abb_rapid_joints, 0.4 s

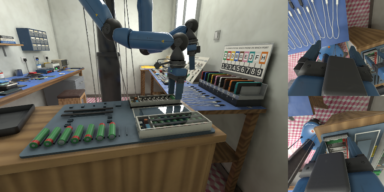R joints -39 32 55 0 -86 -32, 494 125 909, 0 0 -100, 95 -32 0, 71. L joints 26 -6 123 0 -109 15, 379 360 1007, 13 6 -99, 65 -76 4, 94. Torso joints 816. Base. Camera 926 -296 1102, -81 48 -33, 51 86 1
T_ROB_R: MoveAbsJ [-39.5,31.6,54.5,-0.1,-86.0,-31.8], vmax, fine, tool0;
T_ROB_R: g_MoveTo 70.8;
T_ROB_L: MoveAbsJ [25.9,-5.7,123.1,0.3,-109.0,14.9], vmax, fine, tool0;
T_ROB_L: g_MoveTo 94.0;
Set_torso [815.7];
Set_base [0.0,0.0,0.0];

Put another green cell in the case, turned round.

T_ROB_R: MoveAbsJ [-37.2,29.1,62.0,0.0,-90.9,-34.1], vmax, fine, tool0;
T_ROB_L: MoveAbsJ [25.8,-5.8,123.2,0.3,-109.0,15.0], vmax, fine, tool0;
Set_base [0.1,0.0,0.0];
